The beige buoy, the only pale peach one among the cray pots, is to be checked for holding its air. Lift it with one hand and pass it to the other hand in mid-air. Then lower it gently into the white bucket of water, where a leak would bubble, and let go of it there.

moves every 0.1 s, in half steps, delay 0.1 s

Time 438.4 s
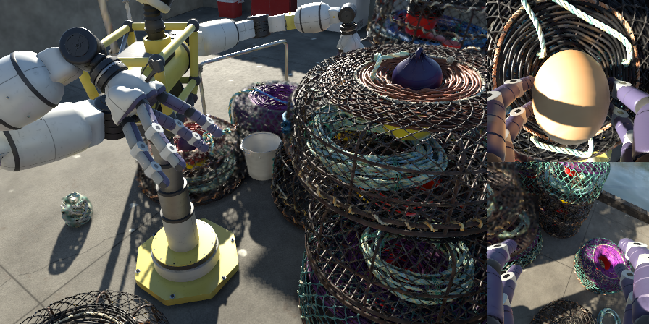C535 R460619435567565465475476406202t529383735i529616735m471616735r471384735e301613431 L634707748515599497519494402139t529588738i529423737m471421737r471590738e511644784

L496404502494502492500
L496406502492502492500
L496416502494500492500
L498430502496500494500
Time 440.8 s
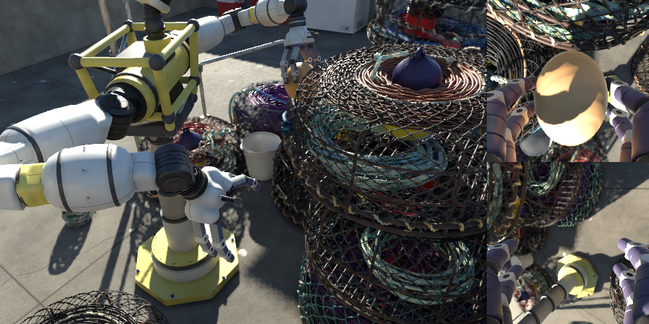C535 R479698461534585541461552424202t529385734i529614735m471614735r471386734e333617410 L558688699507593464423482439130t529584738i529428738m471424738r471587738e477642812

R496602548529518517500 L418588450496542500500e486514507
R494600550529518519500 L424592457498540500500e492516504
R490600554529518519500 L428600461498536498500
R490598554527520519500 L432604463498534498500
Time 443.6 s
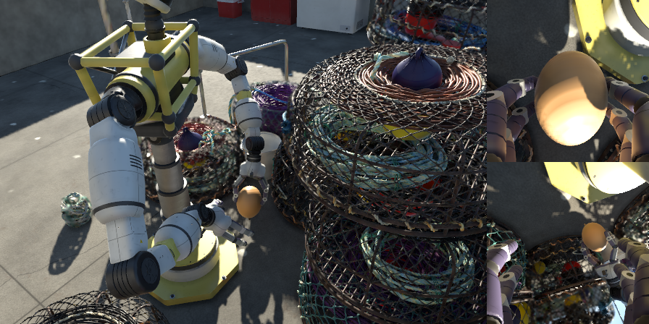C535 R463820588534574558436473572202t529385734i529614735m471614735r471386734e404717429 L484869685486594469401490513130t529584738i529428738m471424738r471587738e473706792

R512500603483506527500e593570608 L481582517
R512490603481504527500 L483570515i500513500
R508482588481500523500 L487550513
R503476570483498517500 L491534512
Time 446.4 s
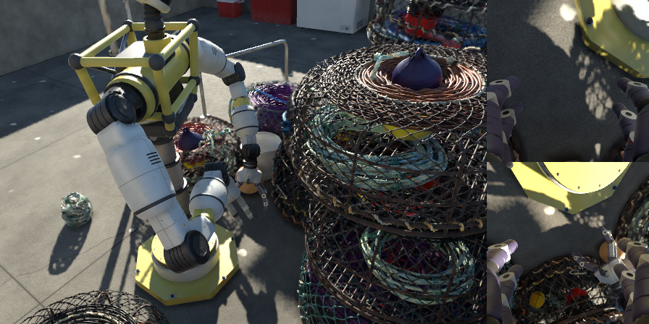C535 R464817618514590540447473580202t529385734i529614735m471614735r471386734e436738467 L480881691488595470401491512199t529612735i529388735m471388734r471613735e469712789

L509414528498500502500
L509406530498496504500
L509402534496490506500
R500502504 L503402534494484508500
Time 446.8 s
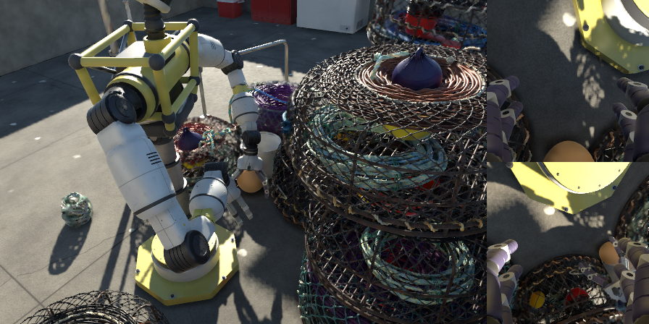C535 R464817618514590540447473580202t529385734i529614735m471614735r471386734e436738467 L483861698489595470401491510199t529612735i529388735m471388734r471613735e467699800

R503514522 L502402536492478510500
R504528542 L501404534491476512500
R507542560 L500404536489474512500
R507546572 L498402536489474512500
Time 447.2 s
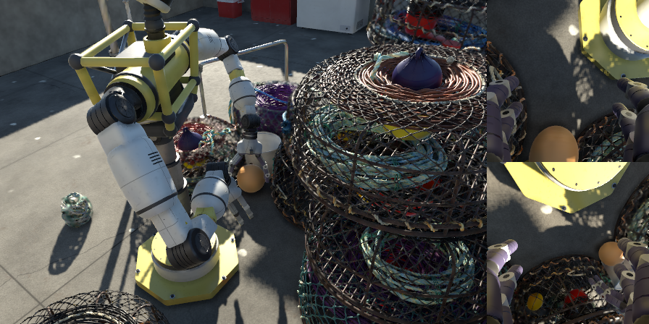C535 R465821623514591540447472580202t529385734i529614735m471614735r471386734e437740472 L483842705489593465401487496199t529612735i529388735m471388734r471613735e461681812

R509550578500500500500 L498402538489474512500
R509552580 L500402536489476512500
R509552578 L498404536489476512500
R509552578 L500402536491474512500
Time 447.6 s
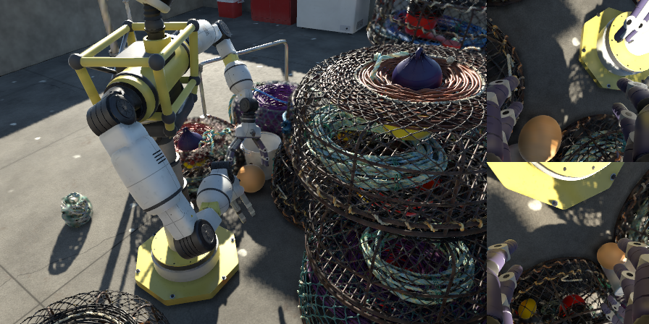C535 R467833641513591540447472580202t529385734i529614735m471614735r471386734e439746489 L483817713491589456406478475199t529612735i529388735m471388734r471613735e450661821

R509552578 L498402536491474512500
R509550576 L501404534490476510500
R507548574 L501408534490476510500
R507542566 L499414530490478510500e440430507
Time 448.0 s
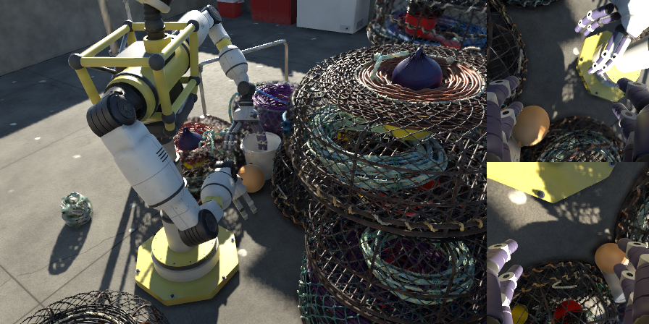C535 R469845659513591540447472580202t529385734i529614735m471614735r471386734e440750508 L483796721494586450414470458199t529612735i529388735m471388734r471613735e438640827

R506534552 L501432524492482508500
R504526540 L501448518494486506500
R503512522 L500472510
hold
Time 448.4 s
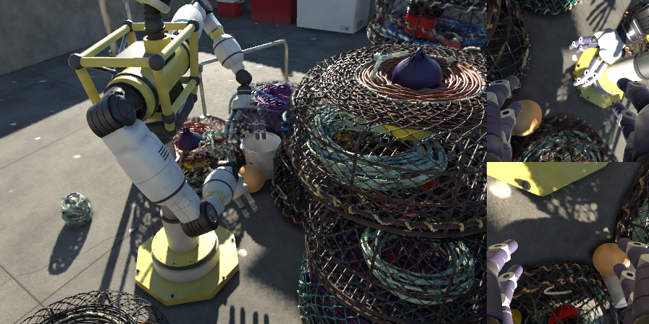C535 R471852669513591540447473580202t529385734i529614735m471614735r471386734e439752521 L483782726497584446422465449199t529612735i529388735m471388734r471613735e427627828

L500502498498500502500
hold
R498498496 L500504502
R495484478 L500522506510504500500
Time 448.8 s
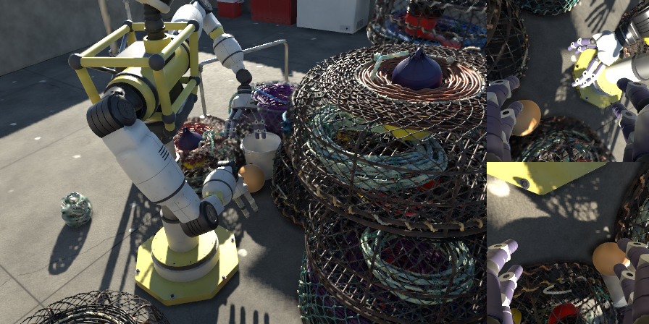C535 R471852669514591540447473580202t529385734i529614735m471614735r471386734e439753522 L483781726496584445422463449199t529612735i529388735m471388734r471613735e426626828

R494468456 L501544512520508503500
R493456436 L503560514528510505500
R491450426e508484418 L505570518534512505500
R489446419e510480414 L505576518538512504500
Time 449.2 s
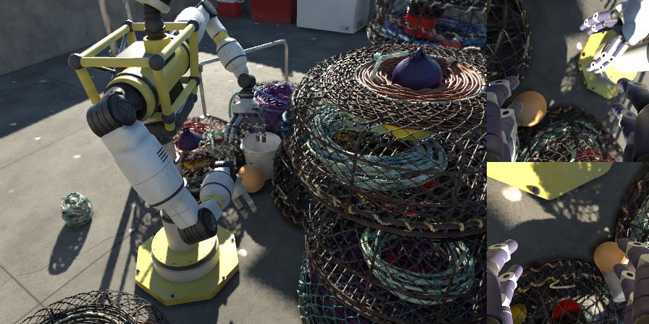C535 R469844659514590540447473580202t529385734i529614735m471614735r471386734e438752512 L483792729491591459420469449199t529612735i529388735m471387734r471613735e432632827

R489444419 L507580518540514504500
R489446423 L507580516540514504500
R491450430 L509578514538512504500
R492460442 L511578513538512504500
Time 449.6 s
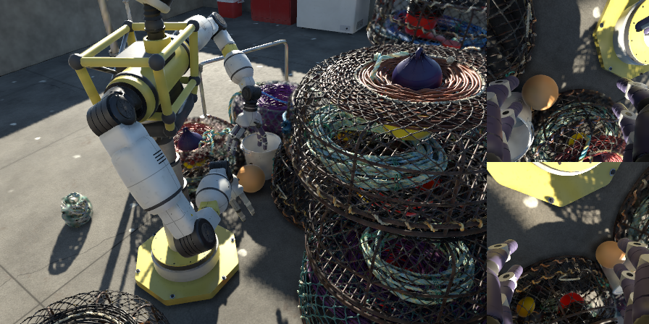C535 R466831641515590541447473580202t529385734i529614735m471614735r471386734e438748492 L484810734485598486416480450199t529612735i529388735m471387734r471613735e446651824

R494472458 L512580511540514504500
R497486476 L512582507540514504500
L512584505540514504500e577614431
L512582505538514502500
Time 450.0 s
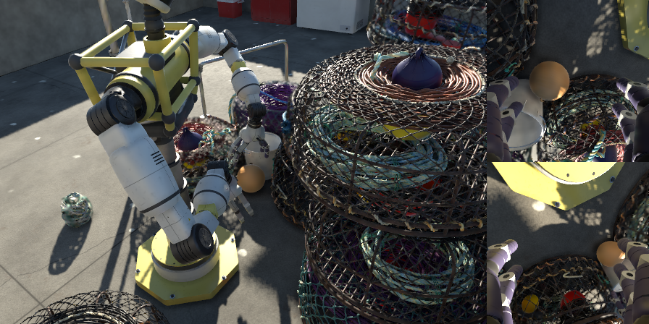C535 R465826633514590541447472580202t529385734i529614735m471614735r471386734e438744482 L486828738481597514412489454199t529612735i529388735m471387734r471613735e460674815

L514584503540514502500
L512584503540514504500
L514586499538514502500
L512582499536514502500
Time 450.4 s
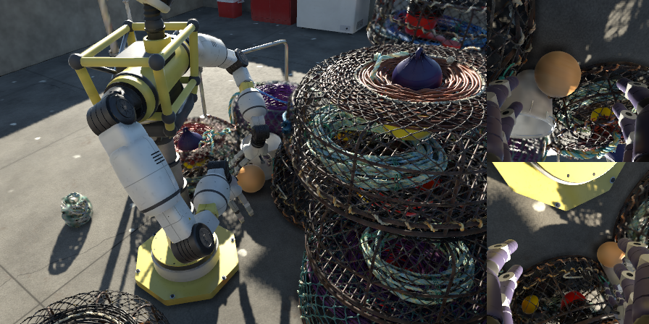C535 R465826634514591540447473580202t529385734i529614735m471614735r471386734e438744483 L489846740480589542408498461199t529612735i529388735m471387734r471613735e474697797

L512576499534514501500
L510564496528512501500
L508546496520510499500
L504524498510508498500
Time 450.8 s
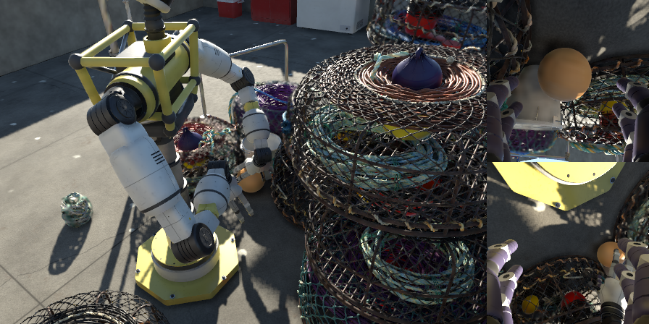C535 R465826634514591540447473580202t529385734i529614735m471614735r471386734e438744483 L491861741482576562405503469199t529612735i529388735m471387734r471613735e482717775

hold
L502500500
hold
hold
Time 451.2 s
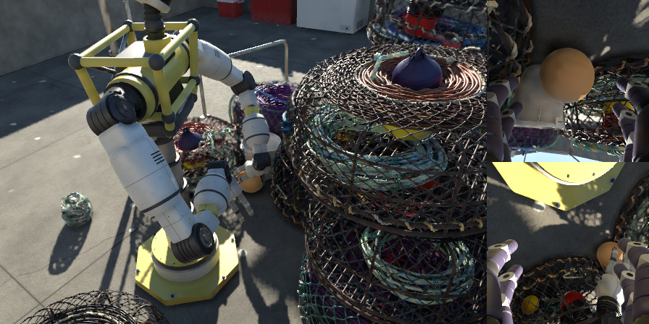C535 R465826634514591540447473580202t529385734i529614735m471614735r471386734e438744483 L492862741484574565404504472199t529612735i529388735m471387734r471613735e483720771

hold
L497524520500498500500
L494548544500494500500
L489568562
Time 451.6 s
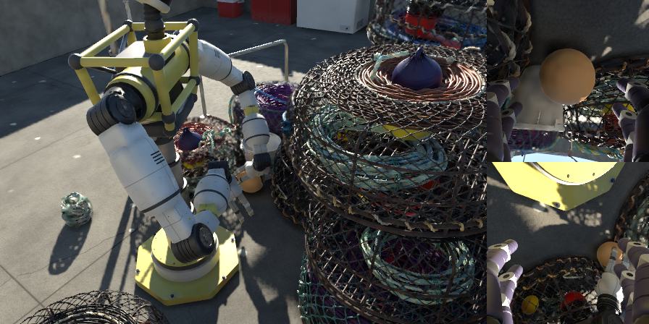C535 R465826633514591540447472580202t529385734i529614735m471614735r471386734e438744483 L491866744483574565405504470198t529612735i529388735m471387734r471613735e483720771

L489574566500496498500i500499499
L487574568498498498500
L485568559t500495500i500504499m500506500r500495500
L484552545i500505500
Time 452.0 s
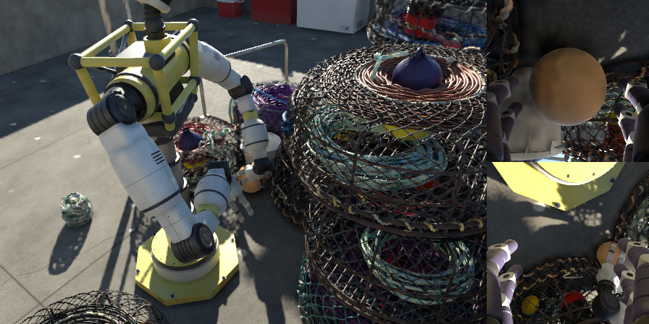C535 R465826634514591540447472580202t529385734i529614735m471614735r471386734e438744483 L488882759480573565406504467198t529612735i529388735m471388734r471612735e479725769

L489536532t500496500i500505500m500505500r500496500
L495518518t500498500i500505500m500505500r500496500
L498506508t500498500i500505500m500505500r500496500
Lt500498500i500505500m500505500r500496500
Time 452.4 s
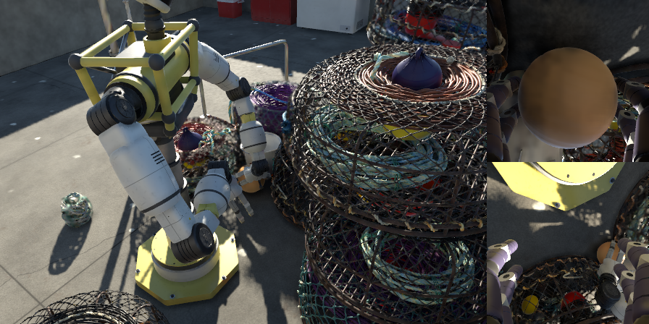C535 R465826634514591540447472580202t529385734i529614735m471614735r471386734e438744483 L487889765481574565405504468184t529606735i529396735m471396734r471605735e476728768

Lt500501500i500501500m500501500r500501500
Lt500492502i500514503m500514503r500486503
Lt500481504i500528505m500529505r500471505
Lt500473504i500539504m500540504r500459505
